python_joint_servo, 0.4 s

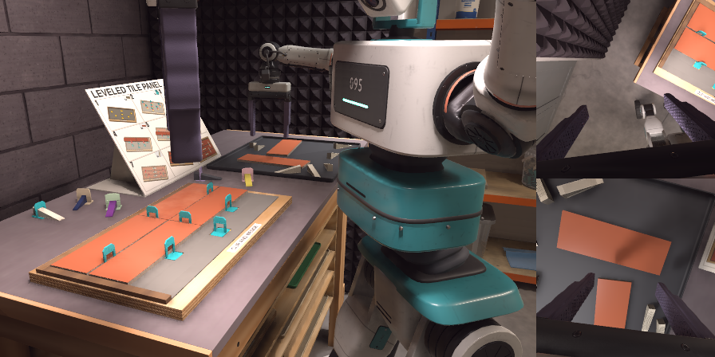R joints 85 127 -79 97 -85 96 -88, 134 -665 986, 1 1 -100, 85 -53 1, 104. L joints 140 41 -116 83 125 -103 37, 458 267 1193, 0 0 -100, 0 -100 0, 128. Torso joints 366. Base. Camera 475 686 1277, -23 -92 -31, -97 24 -1
right.servo_j([1.481, 2.212, -1.378, 1.685, -1.491, 1.674, -1.535])
right.gripper.move(0.104)
left.servo_j([2.435, 0.710, -2.032, 1.441, 2.173, -1.799, 0.651])
left.gripper.move(0.128)
torso.move(0.366)
base.move(0.000, 0.000, 0.000)

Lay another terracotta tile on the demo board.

right.servo_j([1.458, 2.221, -1.415, 1.413, -1.513, 1.642, -1.826])
left.servo_j([2.434, 0.711, -2.033, 1.442, 2.173, -1.799, 0.651])
